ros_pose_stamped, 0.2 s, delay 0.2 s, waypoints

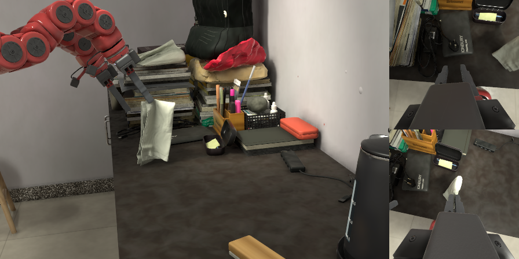R 515 13 193, 50 7 -86, 14 -99 0, 3. L 456 224 126, 49 7 -87, 15 -99 0, 31. Camera 415 -1273 474, 16 95 -28, 98 -18 -5
right_pose: {position: {x: 0.5148, y: 0.0128, z: 0.1934}, orientation: {x: -0.963, y: -0.066, z: -0.259, w: 0.019}}
right_gripper: {position: 0.0035}
left_pose: {position: {x: 0.4563, y: 0.2240, z: 0.1263}, orientation: {x: -0.963, y: -0.071, z: -0.257, w: 0.019}}
left_gripper: {position: 0.0314}

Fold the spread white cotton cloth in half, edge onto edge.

right_pose: {position: {x: 0.5276, y: -0.0808, z: 0.1334}, orientation: {x: -0.964, y: -0.064, z: -0.257, w: 0.021}}
right_gripper: {position: 0.0059}
left_pose: {position: {x: 0.4562, y: 0.2238, z: 0.1263}, orientation: {x: -0.964, y: -0.072, z: -0.255, w: 0.018}}
